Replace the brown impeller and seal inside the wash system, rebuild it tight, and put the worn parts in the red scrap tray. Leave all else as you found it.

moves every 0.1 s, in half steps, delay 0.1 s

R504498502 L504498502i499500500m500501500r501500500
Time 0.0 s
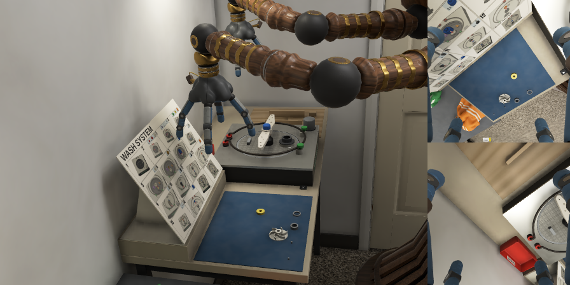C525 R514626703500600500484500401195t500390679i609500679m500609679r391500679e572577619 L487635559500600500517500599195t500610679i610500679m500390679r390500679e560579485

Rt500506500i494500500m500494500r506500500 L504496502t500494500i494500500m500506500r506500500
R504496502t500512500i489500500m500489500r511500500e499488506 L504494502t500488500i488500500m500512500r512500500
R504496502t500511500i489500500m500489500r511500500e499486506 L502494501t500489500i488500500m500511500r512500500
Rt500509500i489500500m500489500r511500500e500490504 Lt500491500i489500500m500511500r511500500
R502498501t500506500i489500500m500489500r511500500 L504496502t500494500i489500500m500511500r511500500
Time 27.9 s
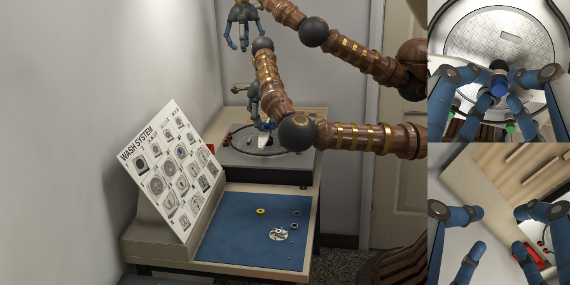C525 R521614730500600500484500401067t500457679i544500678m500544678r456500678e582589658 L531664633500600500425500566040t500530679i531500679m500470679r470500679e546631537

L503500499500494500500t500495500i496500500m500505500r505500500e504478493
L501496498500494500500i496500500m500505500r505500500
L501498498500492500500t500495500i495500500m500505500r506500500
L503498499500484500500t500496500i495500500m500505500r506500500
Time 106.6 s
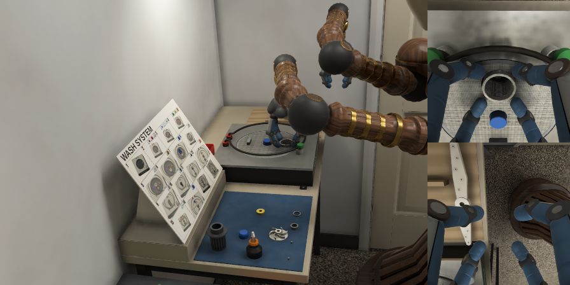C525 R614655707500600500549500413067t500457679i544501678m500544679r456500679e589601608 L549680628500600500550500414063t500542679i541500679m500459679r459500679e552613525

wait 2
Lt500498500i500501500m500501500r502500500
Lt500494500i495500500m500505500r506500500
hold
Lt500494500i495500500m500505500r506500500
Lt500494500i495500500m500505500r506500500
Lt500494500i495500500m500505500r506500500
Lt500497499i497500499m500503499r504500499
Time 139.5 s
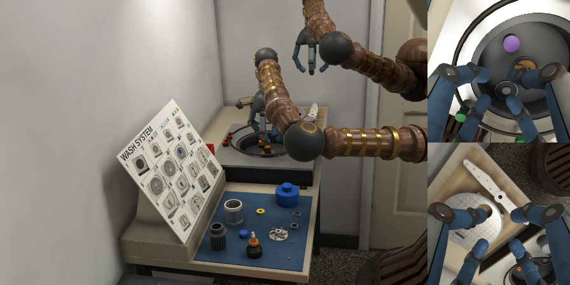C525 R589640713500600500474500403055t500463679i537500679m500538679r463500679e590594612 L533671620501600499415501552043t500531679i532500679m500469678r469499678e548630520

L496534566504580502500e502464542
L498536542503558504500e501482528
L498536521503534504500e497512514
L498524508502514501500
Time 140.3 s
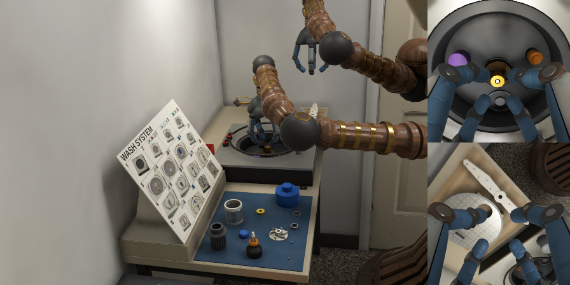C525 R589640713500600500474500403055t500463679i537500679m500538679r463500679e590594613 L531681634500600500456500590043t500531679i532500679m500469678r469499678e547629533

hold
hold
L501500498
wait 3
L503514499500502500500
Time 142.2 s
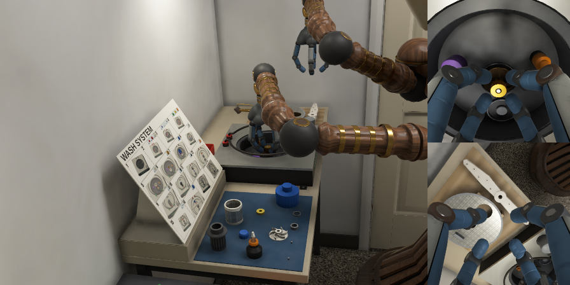C525 R589640713500600500474500403055t500463679i537500679m500538679r463500679e590594613 L531688633500600500458500591037t500528679i528500679m500471679r471500678e546632531

Lt500496500i495500500m500504500r504500500
L500498500500496500500t500496500i495500500m500504500r504500500
L502498501500494500500t500496500i495500500m500505500r504500500
L503498499500492500500t500496500i495500500m500505500r504500500
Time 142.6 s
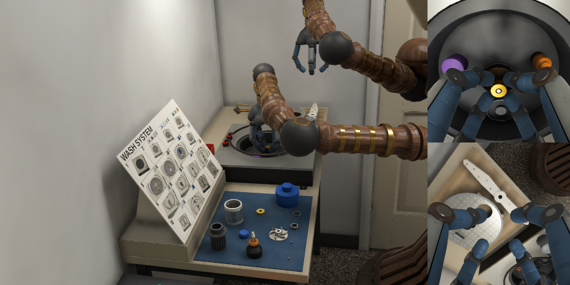C525 R589640713500600500474500403055t500463679i537500679m500538679r463500679e590594613 L531688633500600500455500589027t500523679i522500679m500476679r476500678e546632531

L503498499500490500500t500496500i494500500m500505500r504500500
L503498499500480500500t500501500i500499499m500501500r504500500
L503500499500464500500t500499499i496499498m500502499r501500499
L503500499500440500500t500492496i487499493m499512494r510500495e501492503
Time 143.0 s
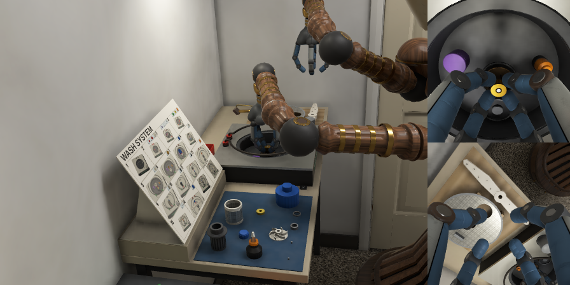C525 R589640713500600500474500403055t500463679i537500679m500538679r463500679e590594613 L531688633500600500447500585022t500521679i521501680m501479680r479500679e546632531

L502500501500418500500t500485492i477499487m499521488r519501489
L502498501500408500500t500482490i473499483m499526484r525501485e502488501
L503496499500406500500
L503496499499406502500i474497484m498524485r523503486e504484497
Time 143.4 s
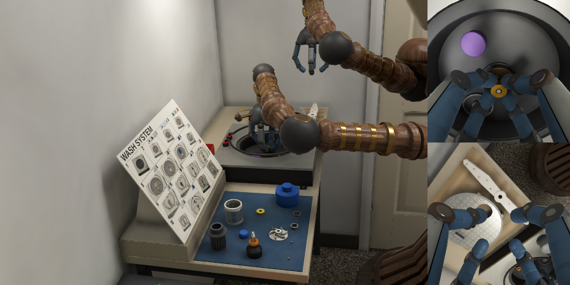C525 R589640713500600500474500403055t500463679i537500679m500538679r463500679e590594613 L531688633501600500406501534017t500518678i518502678m502482678r481499678e547630531

L502496501499406502500
L502496501500406500500m497524485e504482502
L502496501500406500500
L503496499500406500500e504482502
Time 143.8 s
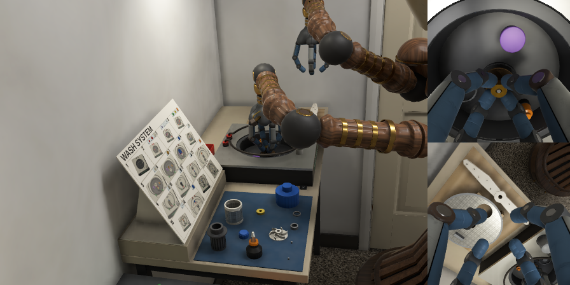C525 R589640713500600500474500403055t500463679i537500679m500538679r463500679e590594613 L531688633500600500407500464017t500518678i518502678m501482678r481499678e547626531

L503496499500406500500
L502498501500406500500i474497484r523504485e504482500
L502496501500406500500
L503496499500408500500e506480501
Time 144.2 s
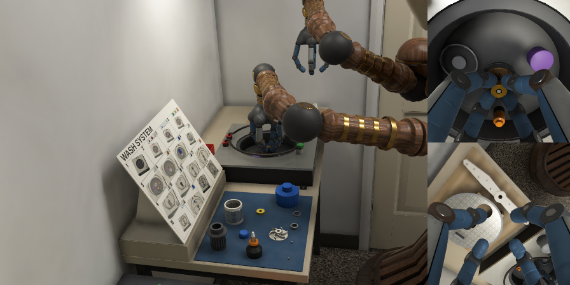C525 R589640713500600500474500403055t500463679i537500679m500538679r463500679e590594613 L531688633500600500454500411017t500518678i518502678m501482678r482499678e548621531

L503498499500408500500
L503496499500406500500e506478506
L503496499500406500500
L503498499500404500500e507476504
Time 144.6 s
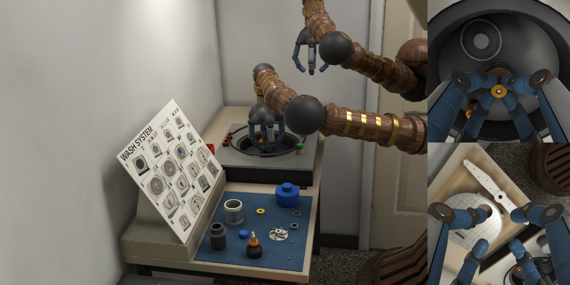C525 R589640713500600500474500403055t500463679i537500679m500538679r463500679e590594613 L531688633500600500524500403017t500518678i518501678m501482678r481499678e550616531

L503498499500404500500i475496484r523504485
L503498499500402500500e509474505
L503498499500402500500
L503498499500402500500e511472506
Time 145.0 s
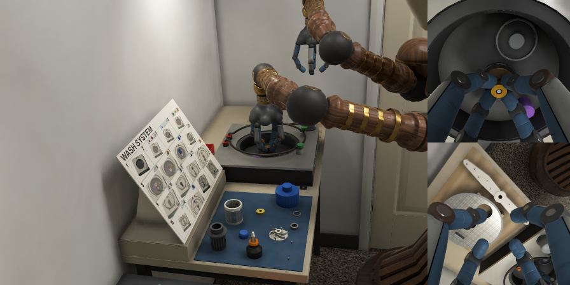C525 R589640713500600500474500403055t500463679i537500679m500538679r463500679e590594613 L531688633500600500583499445017t500518678i518501678m500482678r481500678e552610532

L503498499500402500500
L503498499500402500500e511472508
L503498499500402500500
L503498499499402502500e515470510
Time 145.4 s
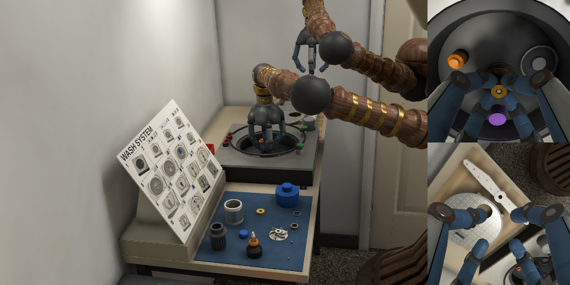C525 R589640713500600500474500403055t500463679i537500679m500538679r463500679e590594613 L531688633501600500600499507017t500518678i518501678m500482678r481500677e555603533

L503498499500404500500
L503498499500404500500e516470513
L503498499500402500500i475497485r523505485
L503498499499402502500e518468517
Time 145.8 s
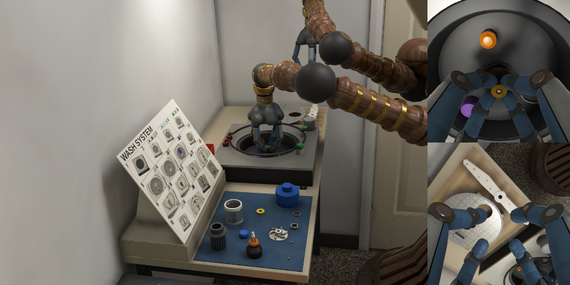C525 R589640713500600500474500403055t500463679i537500679m500538679r463500679e590594613 L531688633501600500561500579017t500518678i518501678m500482678r481500677e559595535

L503498499500432500500
L504498500500472500500
hold
hold
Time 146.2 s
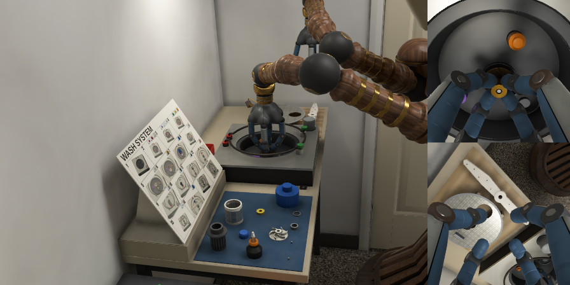C525 R589640713500600500474500403055t500463679i537500679m500538679r463500679e590594613 L531688633500600500524500597017t500518678i518501678m500482678r481500677e561590537

L504498500500504500500t500485492i477497487m498522487r521504488
L504498500500506500500t500493497i489499495m499510495r510502495e487520495
L503498499500508500500t500501500i500500499m501500500r499500500e483528493
L503498499500512500500i501500500m500499500e483530493
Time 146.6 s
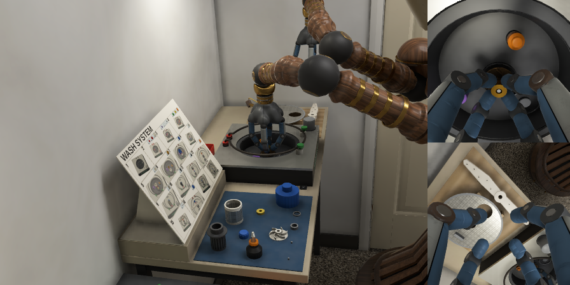C525 R589640713500600500474500403055t500463679i537500679m500538679r463500679e590594613 L531688633500600500526500597018t500519679i519501679m500481678r481500678e561591536

L504500500500518500500t500502499i501500499m500499499r499500499e478540490
L503500499500528500500t500502499i501500499m500498499r499500499e474548489
L502500501500556500500t500504499i503500499m500497499r496500499
L502498501500584500500t500506500i507500500m500493500r493500501
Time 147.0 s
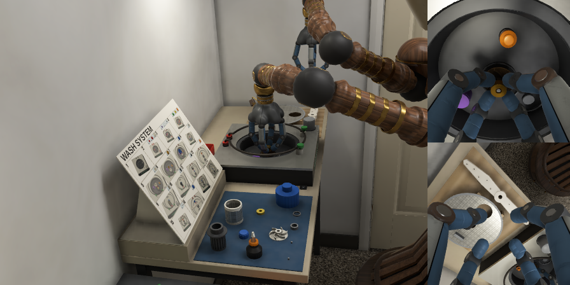C525 R589640713500600500474500403055t500463679i537500679m500538679r463500679e590594613 L531688633500600500544500590024t500522678i521500679m500479678r479500677e557598534

L502498501500596500500t500505501i508500500m500494501r493500501e482540495
L503500499500598500500i505500500r497500501
L503500499500598500500r499500501e486534497
L501498498500598500500
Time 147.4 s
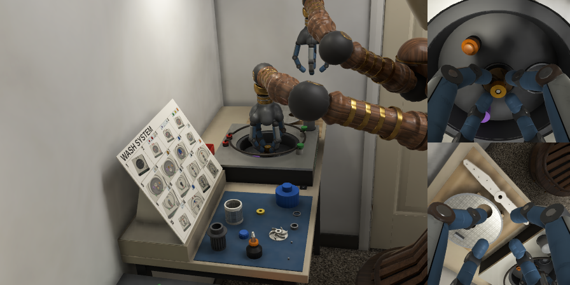C525 R589640713500600500474500403055t500463679i537500679m500538679r463500679e590594613 L532688633500600500589500546035t500527678i528500678m500473679r472500678e553607532

L500498500500596500500i499500500e488532501
L500500500500596500500
L502498501500598500500e490532502
L503500499499598502500
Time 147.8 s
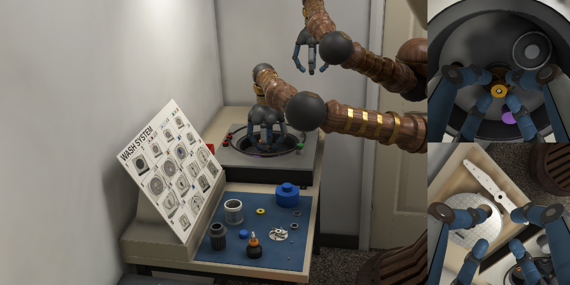C525 R589640713500600500474500403055t500463679i537500679m500538679r463500679e590594613 L531688633501600500594500465036t500528679i528500678m500472679r472500679e551613531

L504498500499596502500i500500501e491528504
L503498499500594500500e492524502
L502498501500594500500
L500500500500594500500e494526503
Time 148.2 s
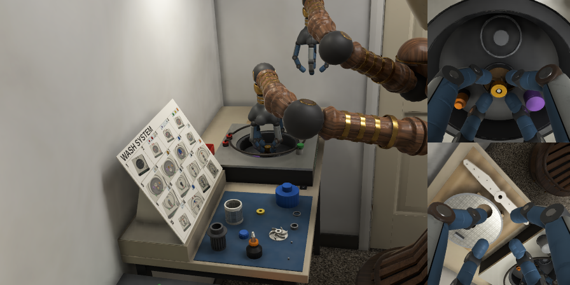C525 R589640713500600500474500403055t500463679i537500679m500538679r463500679e590594613 L531688633500600500546500411036t500528679i528500679m500472679r472500679e549619530

L502500501500592500500
L503498499499590502500e498508504
L503498499499588502500e499502502
L503498499500588500500e497510501
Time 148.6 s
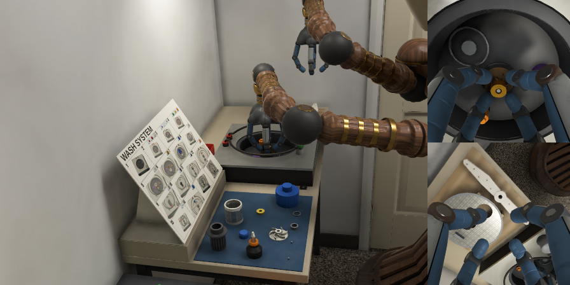C525 R589640713500600500474500403055t500463679i537500679m500538679r463500679e590594613 L531688633500600500477500403036t500528679i528500679m500472679r472500679e548623530

L502500501500588500500
L502500501500590500500e494522506
L503500499500592500500
L503498499500594500500e496518503
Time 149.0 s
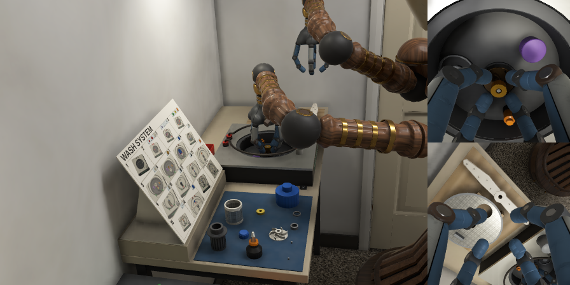C525 R589640713500600500474500403055t500463679i537500679m500538679r463500679e590594613 L531688633501600500420501440036t500528679i528500679m500472679r472500679e547626531

L503498499499594502500
L502498501501592503500e496518503
L502500501500592500500
L503498499500592500500e497518501
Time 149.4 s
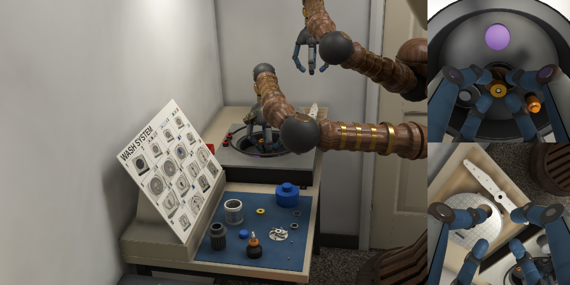C525 R589640713500600500474500403055t500463679i537500679m500538679r463500679e590594613 L531688633500600500400500498036t500528679i528500679m500472679r472500679e547629531

L503498499500594500500
L503498499500594500500e497516505
L503500499500592500500
L503500499500574500500e498512504
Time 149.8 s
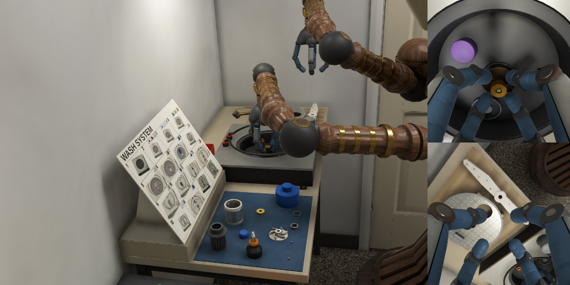C525 R589640713500600500474500403055t500463679i537500679m500538679r463500679e590594613 L531688633501600500423501564036t500528679i528500679m500472679r472500679e546633532

L502498501500538500500
hold
hold
hold
L503500499502498501500t500495500i494500500m500505500r505500500
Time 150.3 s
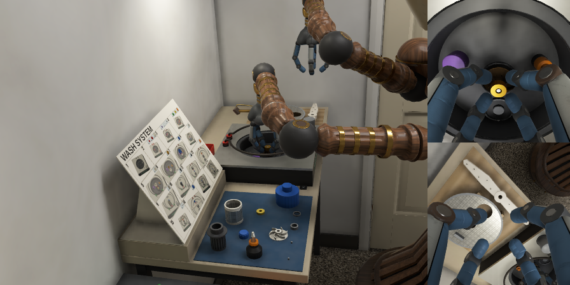C525 R589640713500600500474500403055t500463679i537500679m500538679r463500679e590594613 L531688633501600500450501587036t500528679i528500679m500472679r472500679e546634532

L503500499502496501500
L503498499500492500500t500495500i494500499m500505500r505500500
L502498501500490500500t500495500i494500499m500505500r505500500
L502498501500484500500t500495500i494500500m500505500r505500500
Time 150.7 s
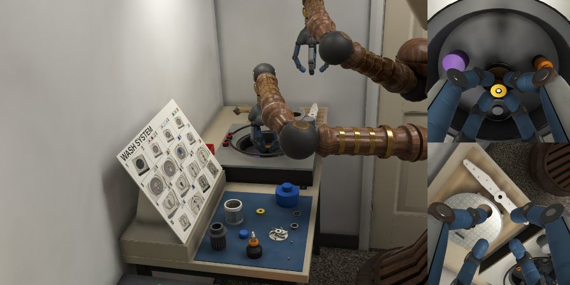C525 R589640713500600500474500403055t500463679i537500679m500538679r463500679e590594613 L532688633500600500447500585027t500523679i522500679m500477679r477500679e546634531

L501498498500474500500t500495500i498500500m500505500r505500500
L503498499500446500500t500500499i501500500m500503500r506500500e501492503
L503500499500420500500t500496498i493499497m500506497r506500497
L503500499500408500500t500489494i482499491m499516491r515500491e502488501
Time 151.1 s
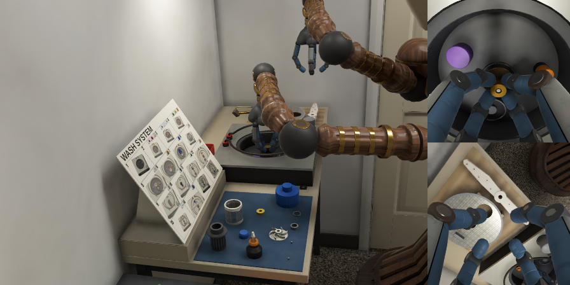C525 R589640713500600500474500403055t500463679i537500679m500538679r463500679e590594613 L531688633500600500433500575020t500520680i520501680m500480680r480500680e546633531

L501500498500406500500t500482490i473499484m498524484r523500484
L503498499500406500500t500481489i472499482m499526483r525500483e502486501
L503498499500408500500i473499483m499525484r525501484
L503498499500408500500e503484504
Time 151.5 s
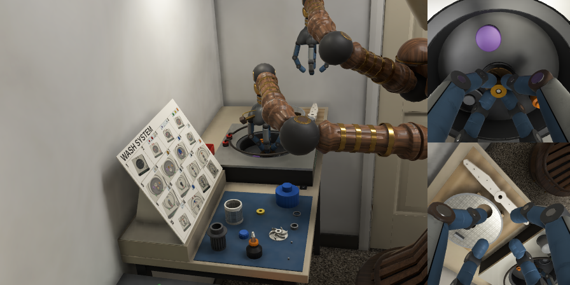C525 R589640713500600500474500403055t500463679i537500679m500538679r463500679e590594613 L531688633500600500400500505017t500518678i518501679m500482678r482500678e547630531

L503496499500406500500
L503496499500406500500e504484502
L503496499501406498500
L503496499500406500500e504484502
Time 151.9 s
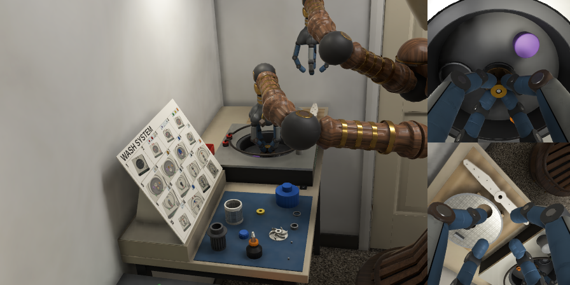C525 R589640713500600500474500403055t500463679i537500679m500538679r463500679e590594613 L531688633500600500416500446017t500518678i518500679m500482678r482500678e547626531

L503496499500408500500e503480506
L503496499500408500500
L503496499500406500500e504482500
L502496501500406500500e506476501
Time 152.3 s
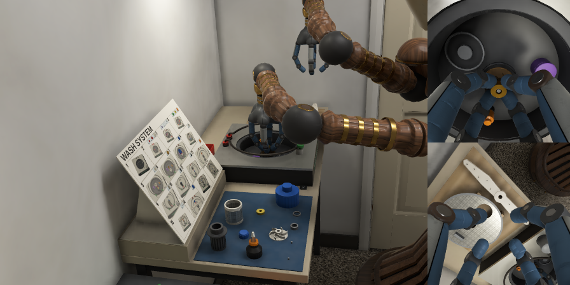C525 R589640713500600500474500403055t500463679i537500679m500538679r463500679e590594613 L531688633500600500481500402017t500518678i518500679m500482678r482500678e548622531

L502496501500408500500
L503496499500406500500e505482503
L503496499500404500500e508476502
L503496499502402501500
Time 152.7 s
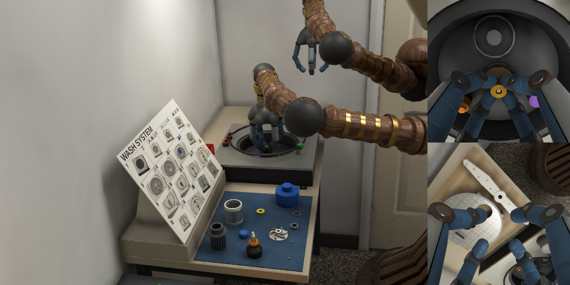C525 R589640713500600500474500403055t500463679i537500679m500538679r463500679e590594613 L531688633500600499550499414017t500518678i518500679m500482678r482500678e550617531

L503496499502402501500e508476502
L502496501500402500500t500483490i474501484m501525485
L502496501500404500500e510472507
L503496499500404500500
